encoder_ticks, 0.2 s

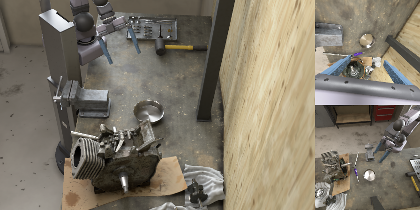R joints 105 -17 116 9 44 -153, -16 -413 307, -5 -62 -78, 71 -57 41, 128. Torso joints 783. Camera -946 -1516 1504, 50 47 -72, 72 -70 4
3238,1855,3365,2153,2544,305,128,783

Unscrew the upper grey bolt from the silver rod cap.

3238,1855,3356,2152,2553,307,128,758
